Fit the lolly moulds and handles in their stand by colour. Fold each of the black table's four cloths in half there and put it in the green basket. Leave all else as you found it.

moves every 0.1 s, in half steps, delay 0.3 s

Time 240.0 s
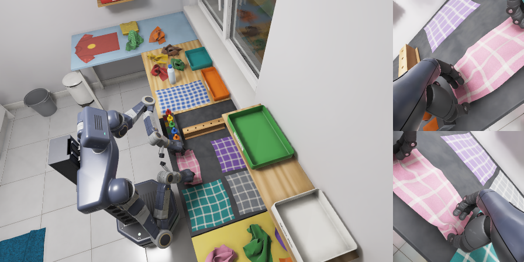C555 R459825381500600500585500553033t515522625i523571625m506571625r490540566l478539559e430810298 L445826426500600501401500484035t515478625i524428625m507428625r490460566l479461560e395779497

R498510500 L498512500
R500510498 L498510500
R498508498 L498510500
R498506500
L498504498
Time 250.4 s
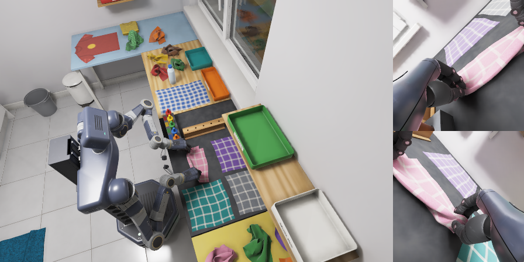C555 R473826386530595510579469553000t518546620i524561625m505559625r490543556l478542551e418816297 L457826431531595509406532486000t515451624i524439626m504442624r490457556l478458551e390786497

R480506493500500498500 L478508493500500498500
R486502495 L486504497
L494500498
hold
R500500500
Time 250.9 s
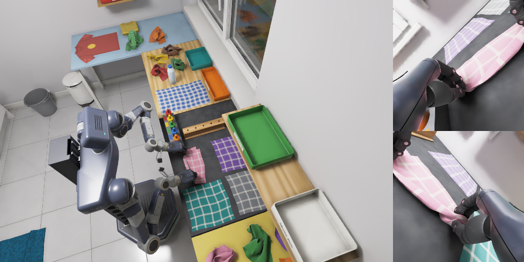C555 R467828384533594510578467553000t518546620i524561625m505559625r490543556l478542551e413815292 L451829429533594510407534486000t515451624i524439626m504442624r490457556l478458551e387790496

Rt501518491i497483494m500486493 Lt504469483i497518493m501514493
R498500498500500502500t500514494i498486495m500488495 L498498500500500504500t503479489i498515495m501511495r500501502l500501501
R498498498498500506500t500513494i498487495m500489495 L498498500498500506500t500498497i499509498m501505499r500501504l501502505
R498498498498500508500t499507497i499490496m500493496r500499502l500499501 L498498498498500506500t499514501i499502500m500498501r500502508
R498498498498500508500t498495502i499497499m500499499r500498507l501499503 L498498500498500508500t498512500i499503500m500500501l501501507
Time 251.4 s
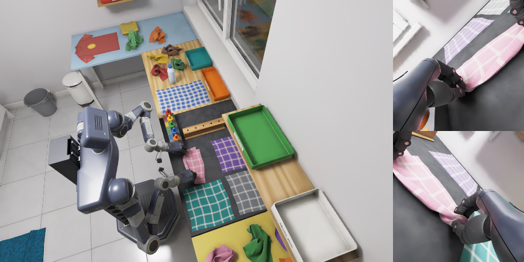C555 R467828384532594510578468553000t518546621i523561626m506558625r490543556l478542551e413815292 L451829429532594510407533486000t516451624i524439626m506442624r490458556l478459551e387790496

R498498496498500506500t498484503i500504500m500506500r500498506l501498507 L498498500498500508500t498517500i500495500m501492502
R498498496496500508500t498485503i500503500m500505500l500499505 L498498500496500508500t499507500i500498500m500497501r500500502l500501502e506490504
R498498498496500510500t498482502i500509501m500511501r500500502 L498498498496500510500t500508500i500492500m500493500r500500502l500500501
R498498498497502512500t499493501i500503500m500503500r500500502l500500502 L498496498497500512500t501502500i500496500m500497499
R498498496495502514500t500492500i500507500m500507500r500500502 L498496500497500514500t501506500i500493500m500494499
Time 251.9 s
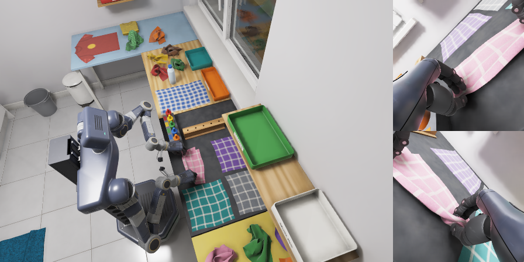C555 R466828383526596508580474554009t516537623i523561625m506561625r490541562l479540556e414815293 L450829429526596508405526485012t515467624i524440625m506439626r490460564l479461559e387789496

R498496498495502516500t500498500i500503500m500502500r500500502 L498496500495500516500t500503500i500497500m500497500
R498496498495502516500t500494500i500507500m500506500r500500502l500500501 L498496498495500516500t500506500i500494500m500494500
R498498498495500516500t500497500i500503500m500503500e519502521 L498496498495500516500t500503500i500497500m500497500
R498498496495500516500t500494500i500506500m500506500 L500494498495500516500t500506500i500494500m500494500
R498496496495502516500t500497500i500503500m500503500 L500494498495500514500t500504500i500497500m500497500
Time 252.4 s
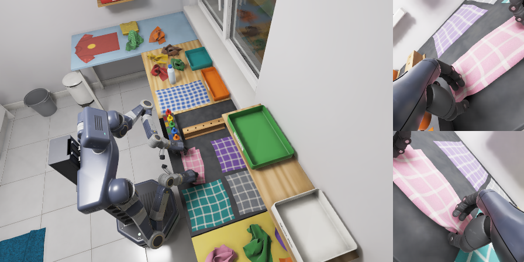C555 R466828382512599504584487553031t515523624i524570625m506570625r490541564l479540558e418817299 L450828428513599504402513484026t515474624i524433625m506433625r490460566l479461560e389787496

R500496496495502514500t500495500i500505500m500505500 L498496498495500514500t500506500i500495500m500495500
R500498498497502514500 L498496500495500516500
R498498498497502514500t500495500i500504500m500505500 L498496500497500514500t500504500i500496500m500496500
R498498498497502512500i500503500 L498496498497500512500
hold
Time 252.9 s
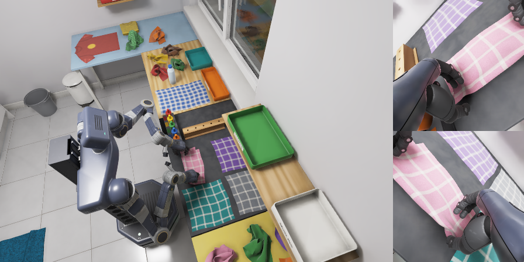C555 R465827381497600499585503553044t515517624i524577625m506577625r490541566l478540559e425816303 L449827428498600499401497484040t515481624i524426626m506426625r490460566l479461560e392786496

R498498500498500502500
hold
hold
L500504496
L500508492
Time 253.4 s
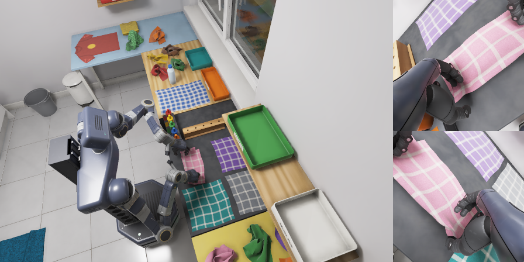C555 R465827381490599497585510551052t514513624i524580625m506581625r490541566l478540559e429815305 L449827428490599497402490484046t515484624i524423626m506423625r490460566l479461560e393785495

L500508492
L500508494
L500508496
L498508498
L496506500e500496502
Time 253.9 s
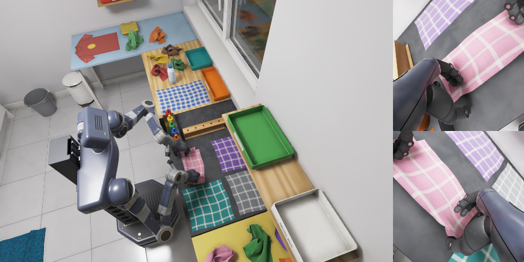C555 R465827381490599497585510551052t514513624i524580625m506581625r490541566l478540559e430815305 L449828427490599497402490484046t515484624i524423626m506423625r490460566l479461560e394786495

L496506500
R498498498 L492504500
L486504501500500502500
L484504501
L482504501
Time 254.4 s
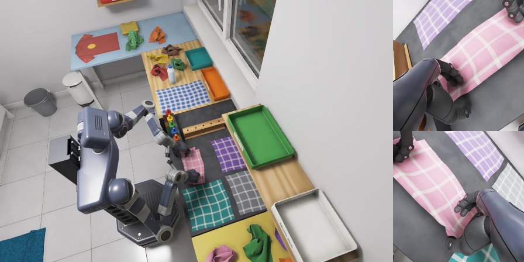C555 R465827381490599497585510551052t514513624i524580625m506581625r490541566l478540559e430815305 L449830426491600497402491484046t515484624i524423625m506422625r490460566l479461560e394786495

L482504501
L482504501
L484504501i499503499
L484504501i499504499
L482504501m500500501
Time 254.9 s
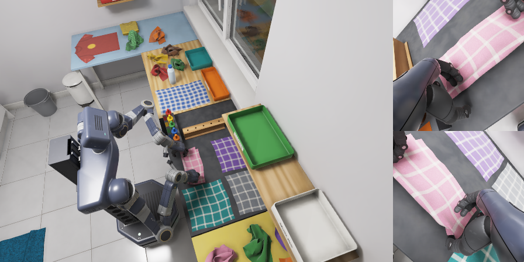C555 R465827381490599497585510551052t514513624i524580625m506581625r490541566l478540559e430815305 L446830426491600497402491485047t515484624i524420626m506422625r490460566l479461560e392787495

L484502501i500502500
L488502501i500499501
hold
Lm500502500
Lm500503500
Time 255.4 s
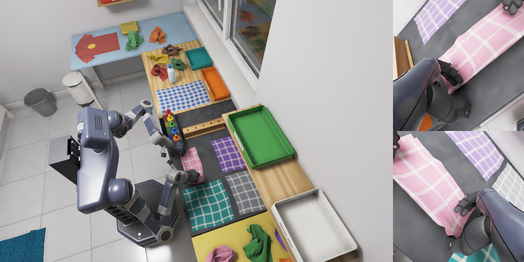C555 R465827381490599497585510551052t514513624i524580625m506581625r490541566l478540559e430815305 L443830427491600497402491484047t515484624i523424625m507421626r490460566l479461560e390787496

Rt501500500m500499500
R498496500 L496498500m499503500
R498492500502498498500t500501500i500499500 L496490500m499503500
R496490502t500501500 L498484500
R496490502502498498500 L502482500t500499500i500501500m500502500
R494492502502496498500t500508499i500497499m500496499l501500500 L504484500500502498500m501500500
R494494502502496496500t500503500i500497500m500497500 L506488500502502496500m500501500
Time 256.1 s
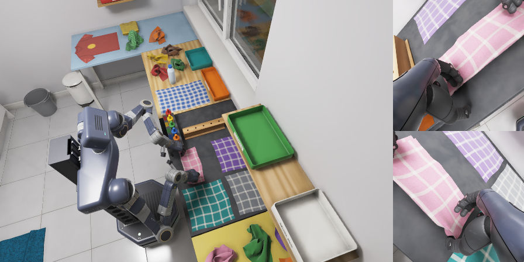C555 R465826381491600497585509552051t515514624i524580625m506580625r490541566l478540559e430815305 L442828427490599497402490484046t515484624i523422626m506424625r490460566l479461560e390787496

R492496502502496496500t500509499i500495500m500495499r500500499 L508492500502502496500t500494499i500503499m500503499r500500499l500500499
R492498504502496496500t500501500i500498500m500498500r500500501 L510496500502504494500t500497500i501503500m500501500r500501500l501500500
R492500504500496496500t500506500i500497500m500497500r500499500 L510498502502504494500t501491499i500505499m500505499r500500499l500500499
R492500504502494494500t501514498i499493499m500493499r500500497l500500498 L508498502502504494500t500499500i500502500m500501500r500500501l500500501e498490504
R492500506502494494500t500503500i500498500m500499500r499500500l500499500 L510496502502504494500t500493499i500504499m500504499r500500499l500500499
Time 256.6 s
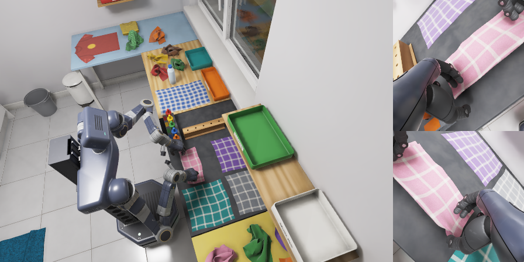C555 R464824382494600499583506555040t515520624i524575625m506575625r490541565l479540559e430815305 L444826427493600498401492486040t515481624i523425625m506426625r490460566l479461559e392786496

R492500504502496496500t501511498i500493499m500494499r500501498l500500499 L510496500502504494500t500501501i500501501m500500501r500500501l500500501
R492500504502496496500t499493501i501501500m500501501r500500502l500500502 L510498500502504494500t500494499i500502500m500503499r500500499l500500499
R492498504502496496500i500501501 L508498500500504494500t500503501i500500501m500499501r500500501l500500501
R494498502i500503501 L504498502
R496500500500498498500 Li500499500
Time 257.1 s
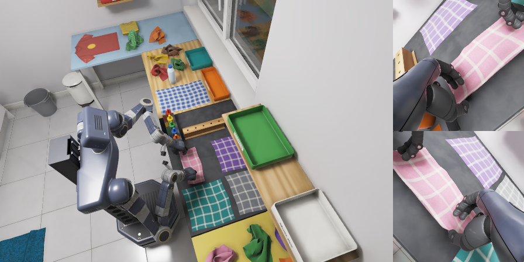C555 R462824384498600500581502559024t516530623i523569625m506570624r490540564l479539558e427815305 L448825427498600500401498490031t515475624i524429625m506429625r490460566l478461559e391784497

hold
R500498498
hold
hold
R498500500
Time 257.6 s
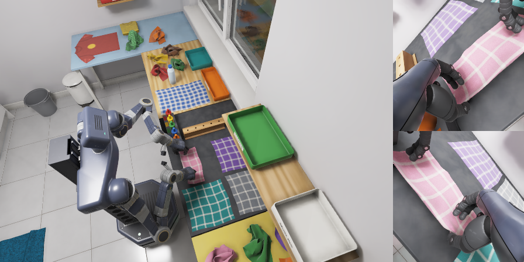C555 R461824384500600500580500561033t515523624i524571625m506571625r490540566l479539560e426816304 L449825428500600500400500491034t515477624i524429625m506429626r490460566l478461560e390784497

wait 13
R498508500 L498508498
R498516500 L498514498
R498518498 L498516500
R498518498 L498516500
R498516500 L498514498
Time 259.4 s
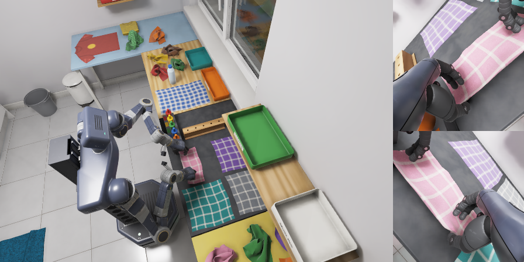C555 R462826384500600500580500561034t515523624i524571625m506571625r490540566l479539560e426816304 L449826427500600500400500491034t515477624i524428625m506429626r490460566l478461560e390784497

R500512500 L500512498
R500510498 L500510500
R498510498t500503500i500497500m500497500 L498508500t500497500i500504500m500503500
R496506500t501507499i500496499m500497499r500500499l500500499 L496504498t500492499i500503500m500504499r500500499l501500499
R492500500t500503500i500497500m500497500r500500501l500499500 L494502498t500497500m500503500l501500500
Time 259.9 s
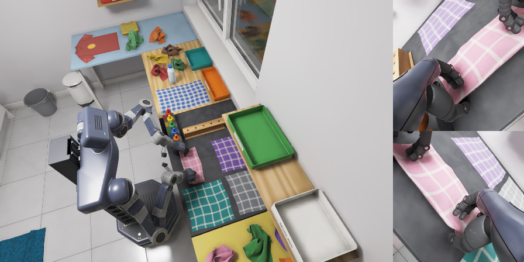C555 R462830384500600500580500561034t515523624i524571625m506571625r490540566l479539560e421818303 L449831428500600500400500491034t515477624i524428625m506429626r490460566l478461560e389787497

R490500500t500503500i500495500m500496500r500500501 L492502496t500496500i500505500m500505500
R492500500t500502501r500500501 L492502496t500497500
R492500500i500495500m500496501 L490502496i500505500m500505500
R492500500t500503500i500494499m500496500l501501500 L490502496t500496500i500505500m500505500
R492500500t500504500i500494500m500495500 L490502494i500505500m500505500
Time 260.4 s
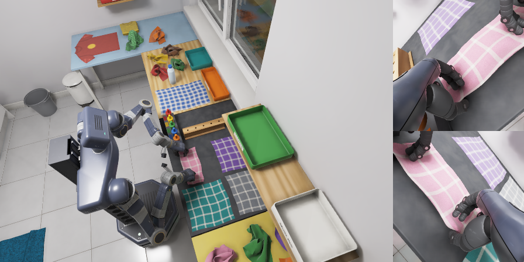C555 R461831385500600500580500561025t515527624i524568626m506568625r490540567l478539560e420818303 L448831427501600500400501491025t515472624i524433625m506432625r490460566l479461560e388787497

R492500500t500504500i500495500m500495500 L490502494t500497501i500505500m500506500
R492500500t500504500i500495500m500495500 L492502494t500496500i500506500m500501500
R492500500t500504500i500494500m500495500 L492502494t500495500i500506500
Rt500505500i500494500m500495500 L492502496500500502500t500494500i500506500m500501499
Rt500505500i500494500m500495500 Li500507499
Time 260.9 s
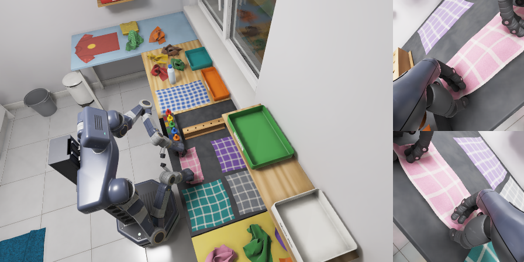C555 R459831385500600500580500561014t515532624i524561626m506562625r490540567l479539560e419819303 L447831427501600500400501491015t515468625i524440626m506435626r490460566l479461560e388787497

R498498498t500506500i500493500m500494500 Lt499495499i500504499
R498496498t500507499i500493499m500494499 L496500498t499494500i499502499
Rt500506499i500493498m500494499 L496496498
R498494500t500507499i499494498m500494499 L498494498t500494500
R498494500t500504499m500494499 L498494498t500494499e506492502
